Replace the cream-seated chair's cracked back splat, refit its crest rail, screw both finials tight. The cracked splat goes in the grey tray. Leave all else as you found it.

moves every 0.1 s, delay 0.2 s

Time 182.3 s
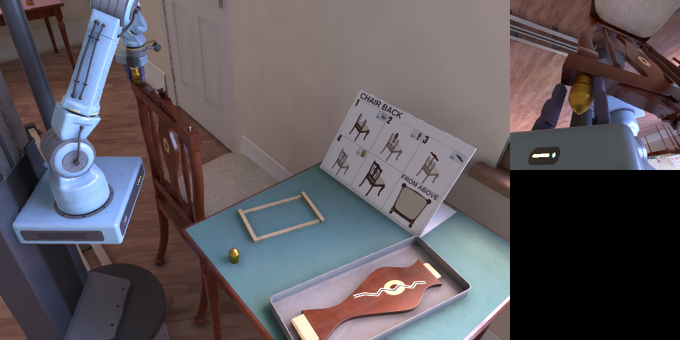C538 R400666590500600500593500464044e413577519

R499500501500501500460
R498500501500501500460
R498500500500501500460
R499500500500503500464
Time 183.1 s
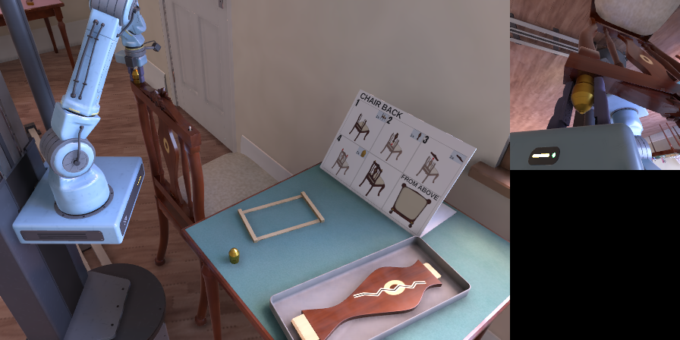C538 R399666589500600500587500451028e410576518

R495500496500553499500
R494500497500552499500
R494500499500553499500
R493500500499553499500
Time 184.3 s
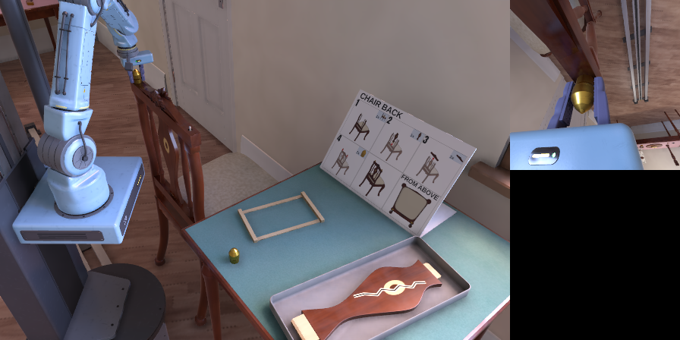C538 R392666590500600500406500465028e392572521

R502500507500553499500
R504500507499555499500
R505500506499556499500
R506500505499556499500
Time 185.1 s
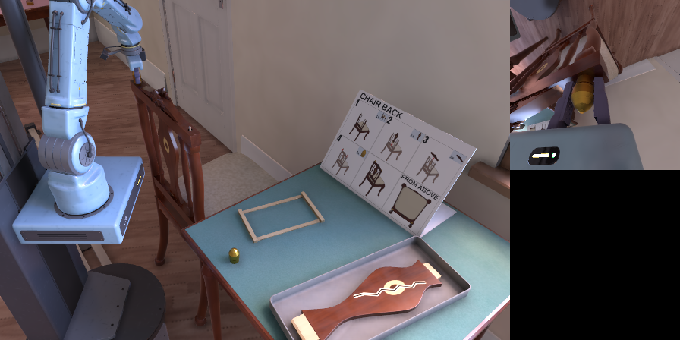C538 R394666595499600501473499596028e385573525

R507500497499556499500
R506500496499556499500
R505500495499556500500e486500502
R504500494499555500500
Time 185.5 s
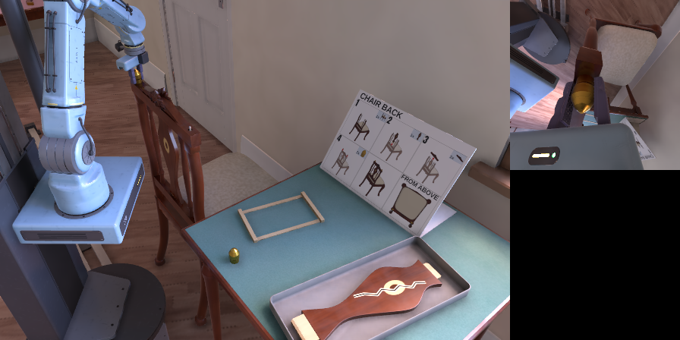C538 R398666594500600501564500577028e379573526

R503500493499556500500
R501500493499556500500
R500500493500552500500
R499500494500544499500
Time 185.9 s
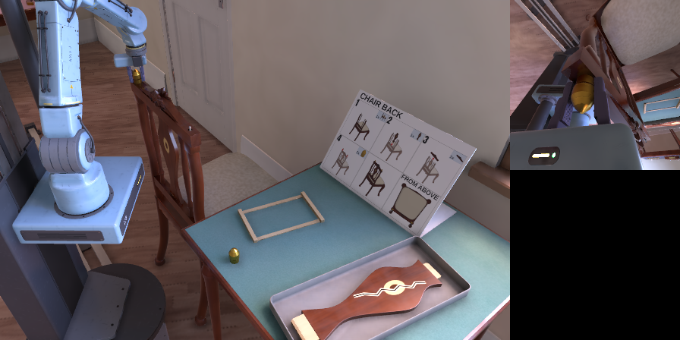C538 R399667592500600500599500514028e375573526

R499500496500531499500e484502502
R499500498500515500500e487502503
R500500499
hold
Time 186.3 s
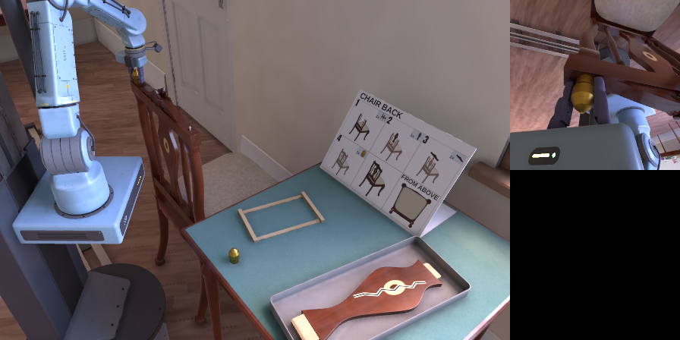C538 R398667590499600500586501448028e368573527

R500500500500500500500
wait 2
R502500498500500500516
R504500498500498500500
R505500499500486500500e499502502
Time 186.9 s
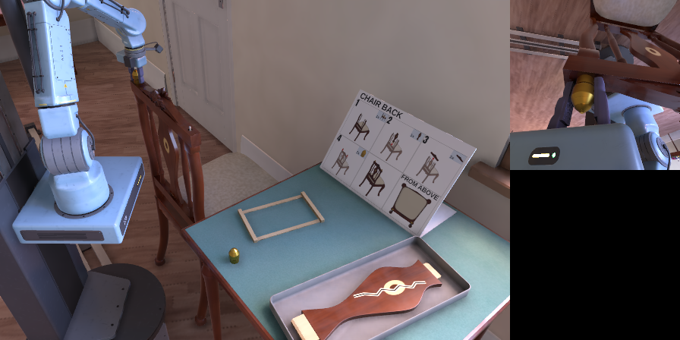C538 R398667590499600501585501447028e368573527

R503500504500471500500
R502500507500458500500
R502500509500449500500
R499500509500445500500
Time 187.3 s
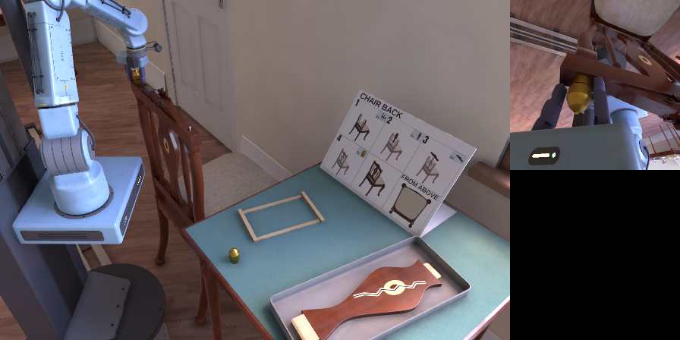C538 R400667590500600500597500475044e370573527

R497500509500444500500
R496500508500444501500
R494501508500445501500
R493500506500444500500
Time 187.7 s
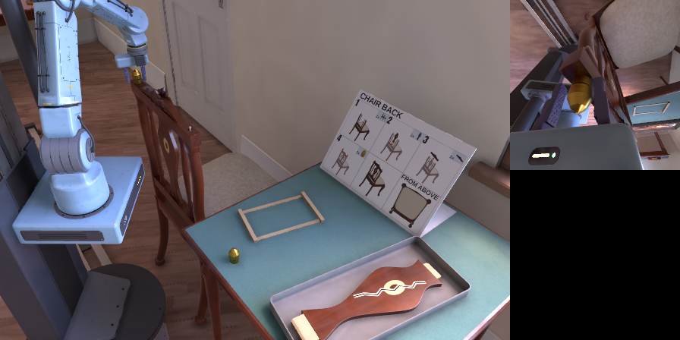C538 R400667594500600500584500554044e376574528

R492500504500444500500
R491500502500445501500
R491500500500444501500
R491500498500444500500
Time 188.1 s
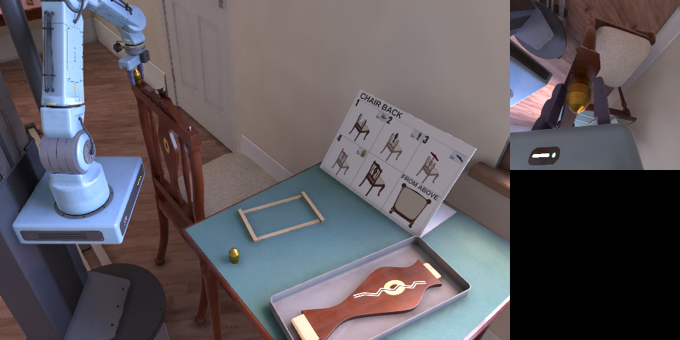C538 R397667596500600500525500597044e379574528

R491500496500445500500
R492500495500445500500
R494500493500444501500e505497494
R495500492500444501500
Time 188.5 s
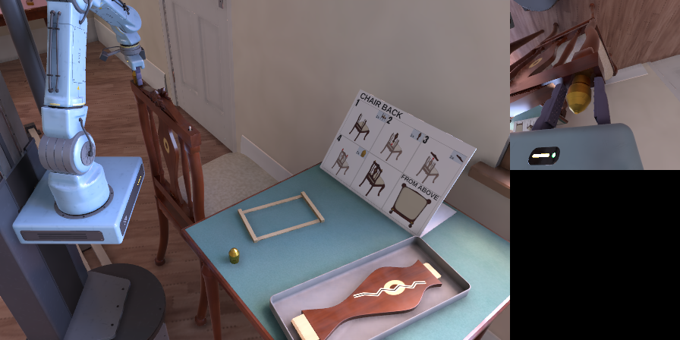C538 R392667595500600500436500577044e384573525

R496500491500445500500
R499500491500446500500
R501500491500447501500
R503500491500447501500
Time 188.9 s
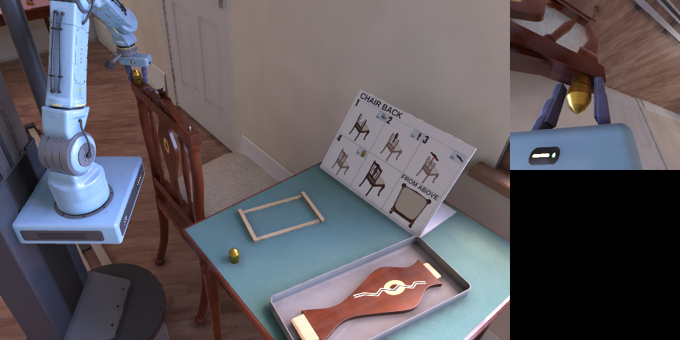C538 R391667592500600500401500513044e386572523

R504500491500447500500
R506500493500448500500
R507500495500449501500
R508500496500449501500
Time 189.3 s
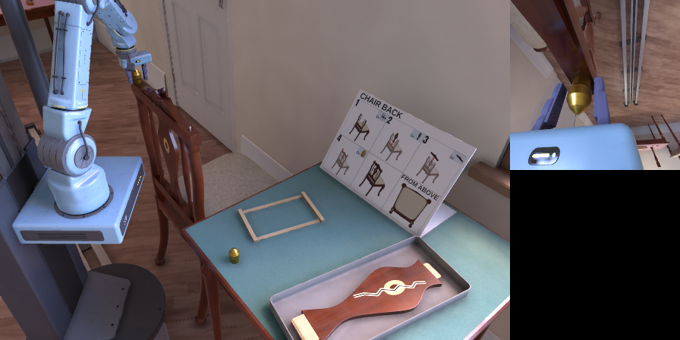C538 R392667588500600500422500437044e391571520

R508500498500450501500
R509500499500450500500
R509500501500448500500
R508500503500448501500
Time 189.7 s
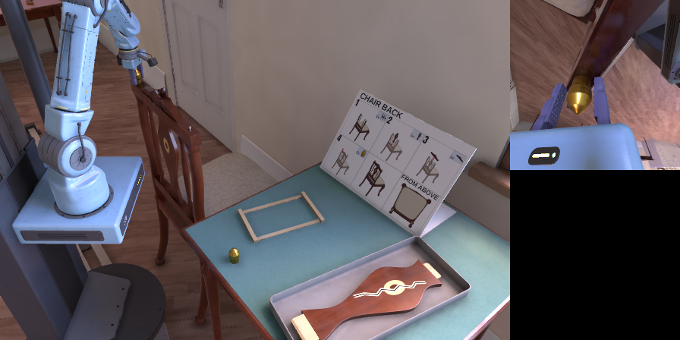C538 R395667586500600500488500401044e397572518

R508501505500447501500e516506501
R506501505500450501500e517507502
R503500506500457501500e518508503
R502500506500467500500
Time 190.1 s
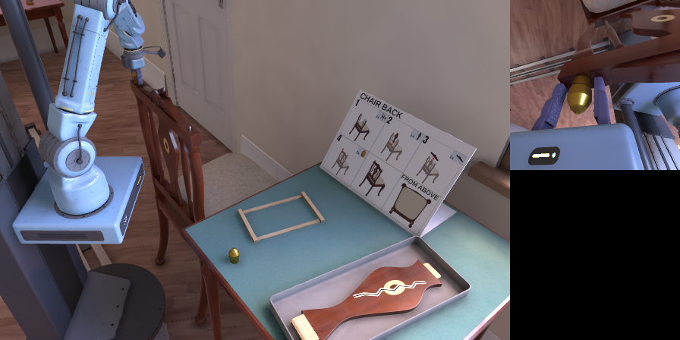C538 R399667588500600500570500428044e406574518

R500500504500483500500
hold
hold
R500500500500500500500
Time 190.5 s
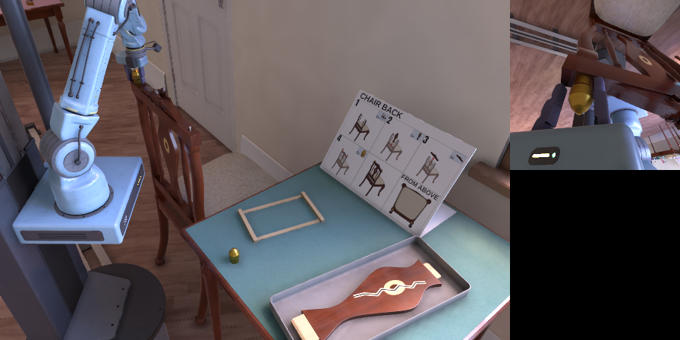C538 R400667590500600500592500461044e410576519

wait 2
R498499500500500500460
R497499500500500500460
R498499500500500500460
R499500500500503500467
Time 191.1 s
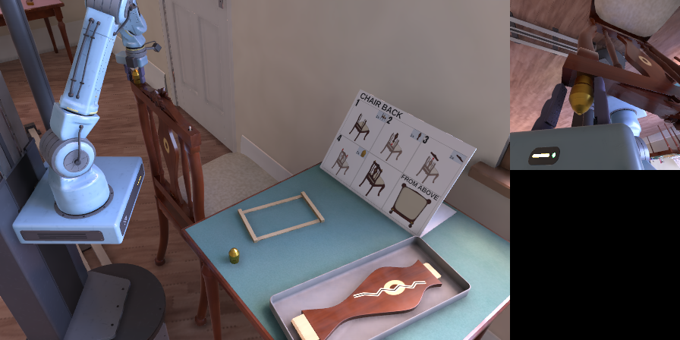C538 R399666590500600500592500461039e409576519

R499500498500514500500
R498500497500527500500
R497500496500540500500
R495500496500549500500
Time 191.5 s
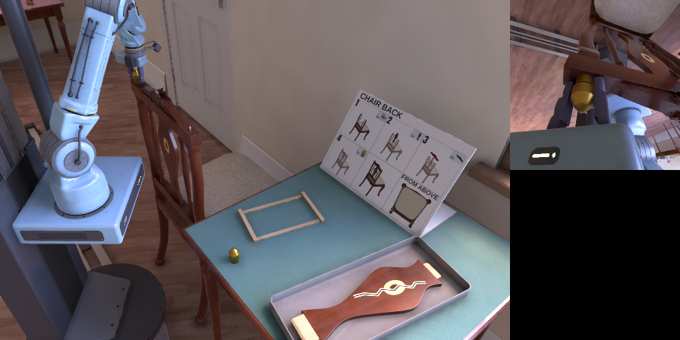C538 R399666589500600500585500448028e407575519

R495500496500551499500
R494500497500552499500
R494500499500552499500
R493500500499552499500
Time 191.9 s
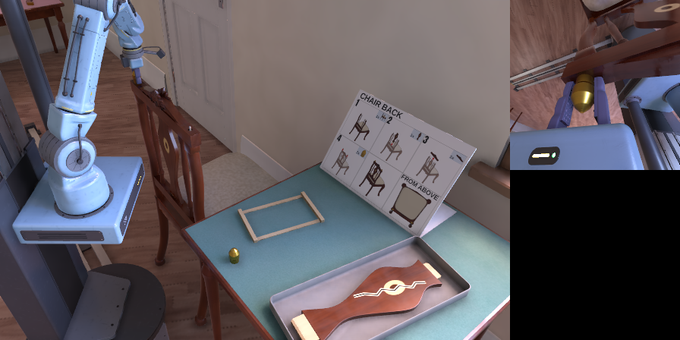C538 R397666588500600500530500404028e401573518

R494500501499552499500
R494500502500553500500
R495500503500552500500
R496500504499551499500
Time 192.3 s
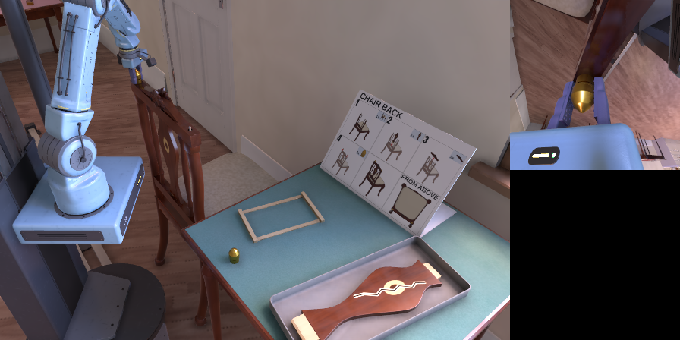C538 R394666588500600500452500412028e394572519

R497500505499552499500
R498500506500552500500
R499500506500552499500
R500500507500554499500
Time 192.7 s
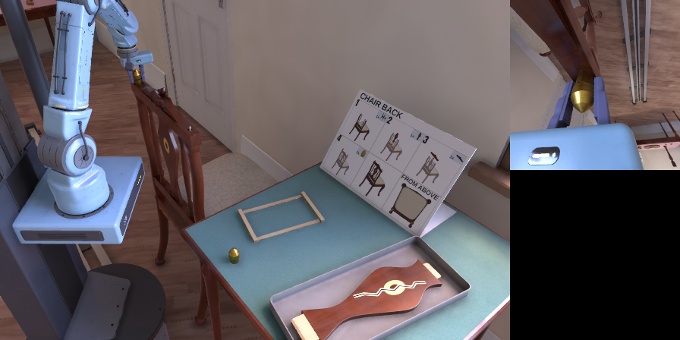C538 R392667590500600500404500472028e390572521

R502500507500555499500
R503500506500554499500
R504500505499555499500e487501507
R505500504499555499500
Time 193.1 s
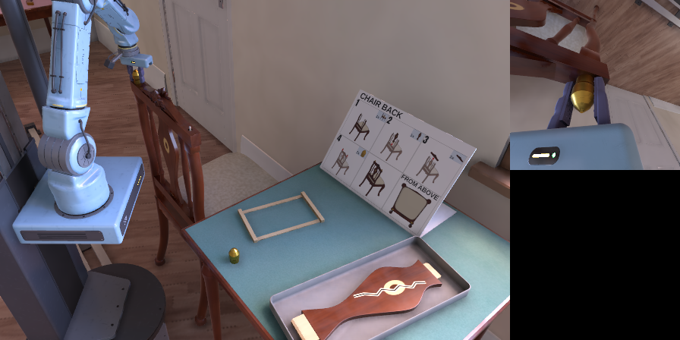C538 R392667593499600500414499550028e386572524

R506500503499554499500
R507500502499555499500
R507500500499555499500
R507500499499555499500
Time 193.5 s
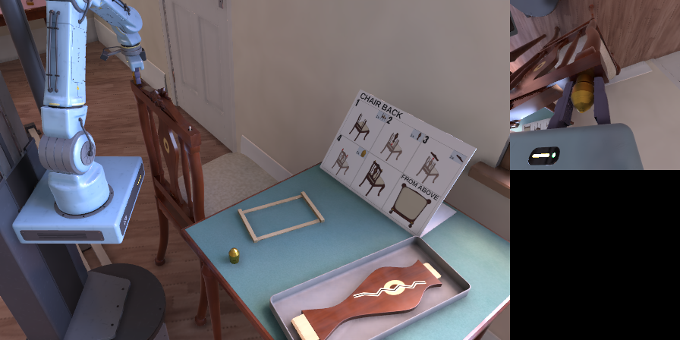C538 R395667595499600501479499598028e381573526

R506500498499554499500
R505500496499554500500
R504500495499555500500
R503500494499554500500
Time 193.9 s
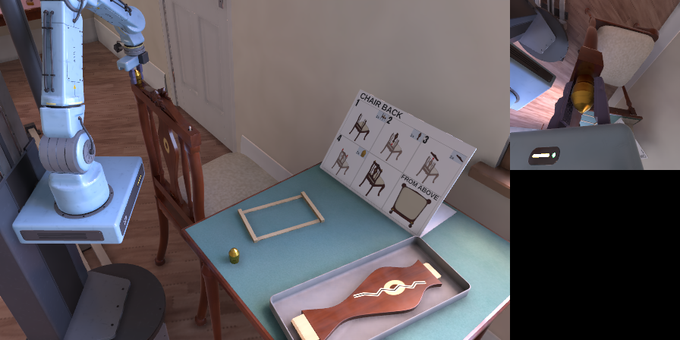C538 R398667594500600501558499581028e377573527

R502500494499555500500
R501500493500555500500
R500500494500551500500e485501500
R499500495500542500500
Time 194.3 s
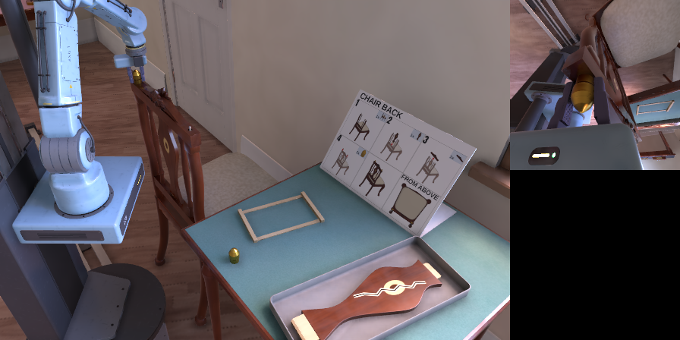C538 R399667592500600500599500512028e372573527

R499500496500529500500
R499500498500515500500
hold
hold
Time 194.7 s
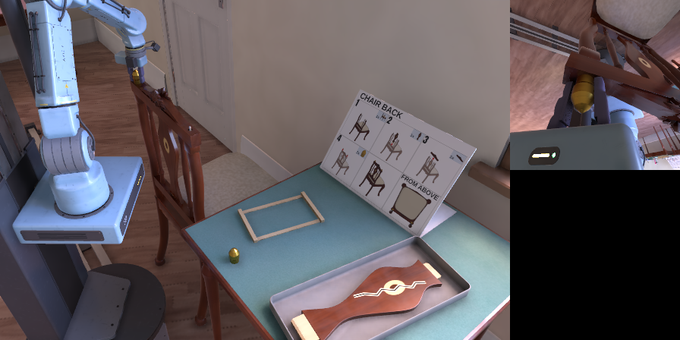C538 R399667590500600500592500460028e368573527

R502500499500502500516
R504498498
R505490498
R502481499
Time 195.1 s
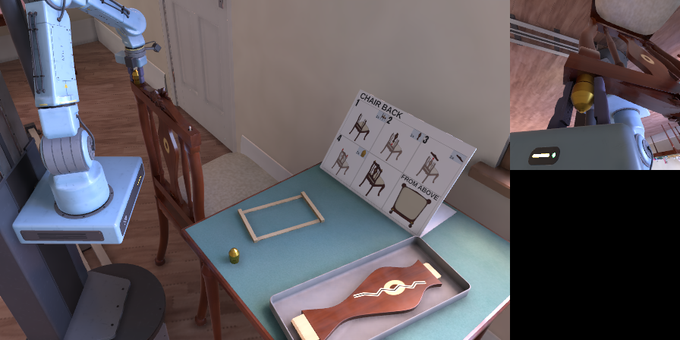C538 R399667590500600500591500459031e369573526

R502473500500500501500
R506470500501499501500
R521476496504499499500
R536486490507498498500
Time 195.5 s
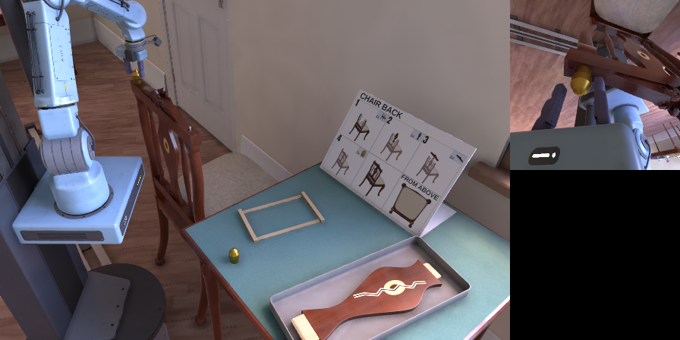C538 R401657589499600501591501458044e370570521

R546492487509497497500
R549493485510497495500
R549493484510497494500
R550494484510497493500
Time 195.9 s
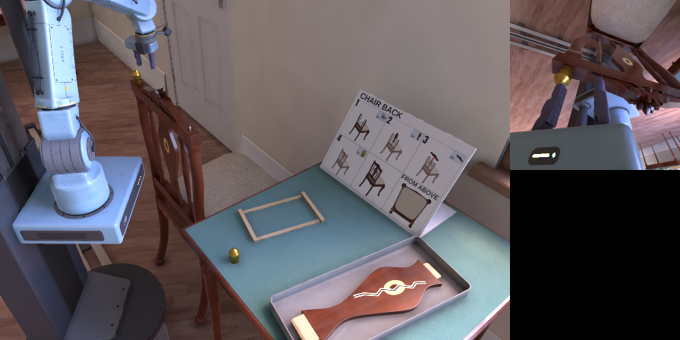C538 R414651586502599510592502461044e375568516

R548496482508497493500
R545498477507496492500
R540501471503496491500
R537504466500497491500
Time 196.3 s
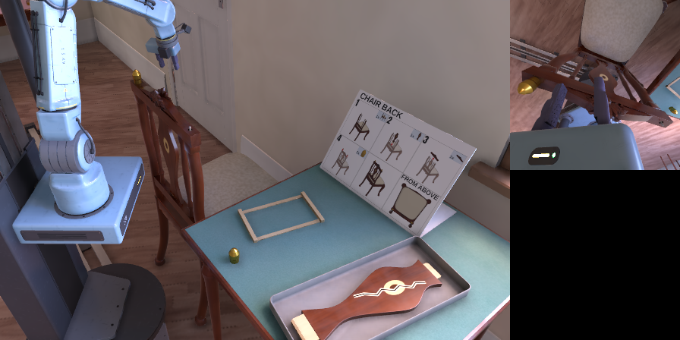C538 R438649577512596525594498466044e382566509

R535507462498497491500
R532508459496497491500
R531508457495496491500
R531508458495496491500
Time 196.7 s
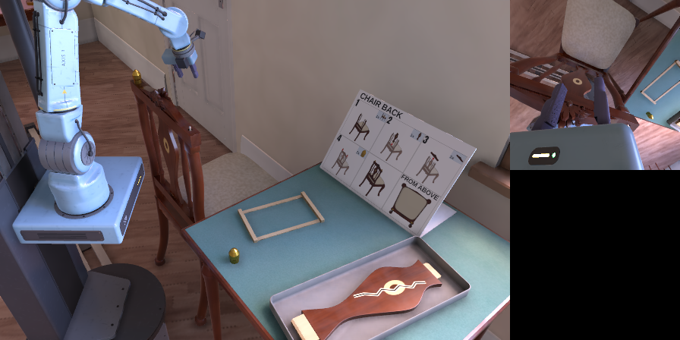C538 R455651561523594526594484471044e386565504

R532508457495497491500
R532508456495497491500
R532508456495497491500
R532508456495497492500
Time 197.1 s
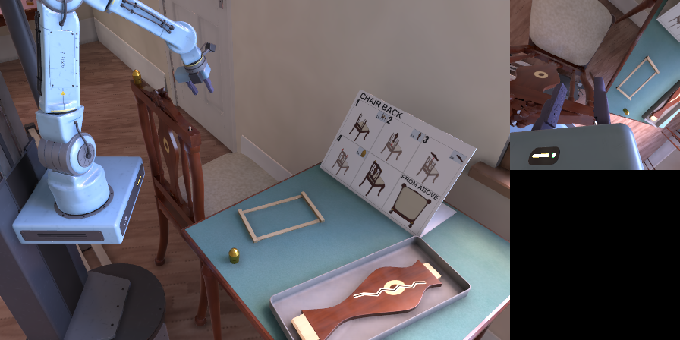C538 R469654543535591521593470478044e390564501

R531508457494498493500
R528509456493498494500
R523512454492498496500
R517514453492499498500
